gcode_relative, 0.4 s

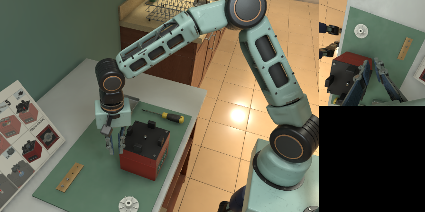R 518 117 190, 1 0 -100, 84 54 1, 16. Base. Camera 223 575 855, 24 -70 -67, -93 -36 5

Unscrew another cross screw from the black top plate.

G91 G1 X-66.5 Y-30.1 Z16.4 A-0.1 B0.1 C-47.0 S15.7
